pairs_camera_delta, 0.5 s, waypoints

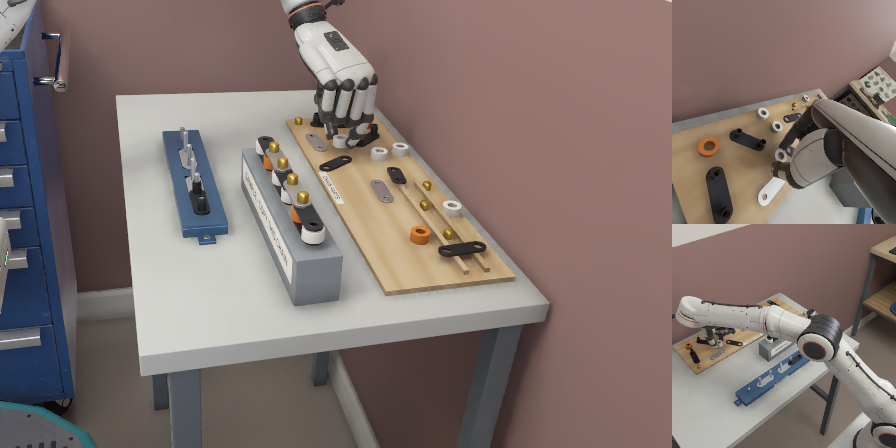R 10 -161 1259, -8 86 50, 72 40 -57, 10, tips 22 44 176, 22 89 178, 10 62 91, -14 58 81, -31 58 73. Base. Camera 1392, 8 -86 -51

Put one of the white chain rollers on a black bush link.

position x=-49 y=-22 z=-99 grip=-10 thumb thumb_x=+1 thumb_y=+9 thumb_z=-2 index index_x=+1 index_y=-9 index_z=-2 middle middle_x=+0 middle_y=+2 middle_z=-2 ring ring_x=-1 ring_y=+3 ring_z=-2 little little_x=+0 little_y=+0 little_z=-1 | base forward=+0 left=+0 turn_left=+0.0
